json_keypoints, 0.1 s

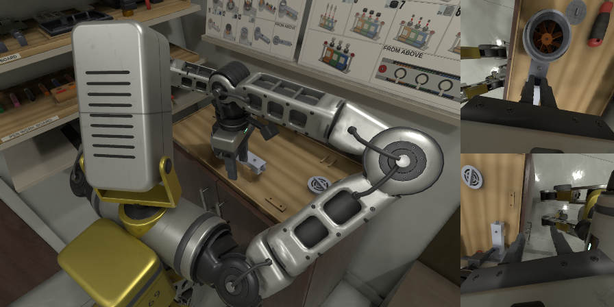R 241 -83 251, 0 0 -100, -99 -16 0, 52. L 430 54 123, 4 18 -98, 97 -24 0, 13. Base. Camera -110 -346 683, 58 47 -67, 56 -82 -9
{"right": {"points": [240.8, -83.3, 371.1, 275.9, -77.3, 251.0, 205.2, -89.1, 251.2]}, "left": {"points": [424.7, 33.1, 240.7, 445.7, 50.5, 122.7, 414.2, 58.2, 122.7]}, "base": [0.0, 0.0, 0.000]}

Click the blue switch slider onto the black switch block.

{"right": {"points": [240.6, -83.3, 371.1, 275.9, -77.4, 251.1, 205.2, -89.0, 251.1]}, "left": {"points": [424.2, 33.8, 239.7, 442.7, 51.9, 121.7, 416.1, 58.4, 121.7]}}
